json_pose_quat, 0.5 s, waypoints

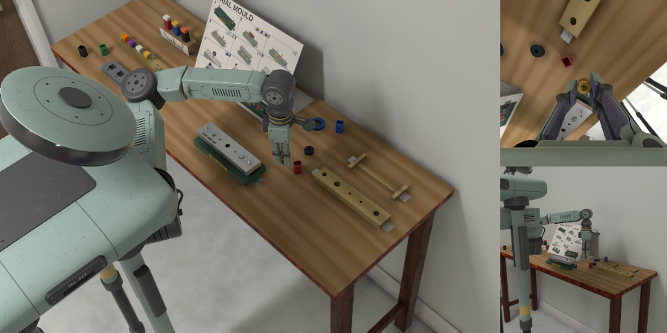R 633 4 111, 0 0 -100, -81 -59 0, 22. Base. Camera -108 -880 1437, 37 53 -76, 75 -66 -9
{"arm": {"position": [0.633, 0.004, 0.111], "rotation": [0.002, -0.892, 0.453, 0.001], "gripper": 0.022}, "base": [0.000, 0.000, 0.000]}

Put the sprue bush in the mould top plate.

{"arm": {"position": [0.587, 0.151, 0.117], "rotation": [0.001, -0.743, 0.669, 0.004], "gripper": 0.000}}
